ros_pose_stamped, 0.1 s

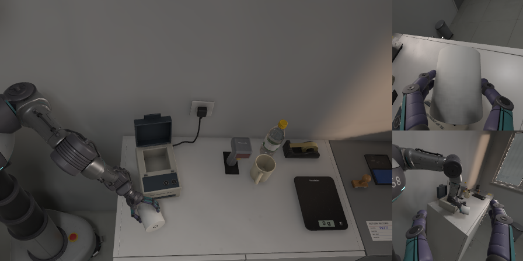R 253 -95 365, 16 98 -7, 95 -13 28, 83, tips 0 -50 96, 8 49 97, -8 49 97. L 422 277 97, 75 12 -65, -29 -82 -49, 60, tips 0 36 97, 8 -33 97, -8 -35 97. Camera 699 4 1159, -30 49 -82, 74 66 12
right_pose: {position: {x: 0.2530, y: -0.0954, z: 0.3649}, orientation: {x: -0.484, y: -0.548, z: -0.577, w: 0.364}}
right_gripper: {position: 0.0832}
right_thumb: {thumb_x: 0.0000, thumb_y: -0.0498, thumb_z: 0.0961}
right_index: {index_x: 0.0076, index_y: 0.0490, index_z: 0.0969}
right_middle: {middle_x: -0.0076, middle_y: 0.0490, middle_z: 0.0969}
left_pose: {position: {x: 0.4220, y: 0.2765, z: 0.0969}, orientation: {x: -0.875, y: 0.244, z: -0.378, w: 0.177}}
left_gripper: {position: 0.0595}
left_thumb: {thumb_x: 0.0000, thumb_y: 0.0365, thumb_z: 0.0965}
left_index: {index_x: 0.0076, index_y: -0.0333, index_z: 0.0974}
left_middle: {middle_x: -0.0076, middle_y: -0.0354, middle_z: 0.0968}

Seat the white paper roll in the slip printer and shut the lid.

right_pose: {position: {x: 0.2528, y: -0.0955, z: 0.3649}, orientation: {x: -0.484, y: -0.548, z: -0.577, w: 0.364}}
left_pose: {position: {x: 0.4135, y: 0.2871, z: 0.1220}, orientation: {x: -0.895, y: 0.162, z: -0.375, w: 0.180}}
left_gripper: {position: 0.0445}
left_thumb: {thumb_x: 0.0000, thumb_y: 0.0063, thumb_z: 0.0909}
left_index: {index_x: 0.0076, index_y: -0.0106, index_z: 0.0944}
left_middle: {middle_x: -0.0076, middle_y: -0.0094, middle_z: 0.0936}
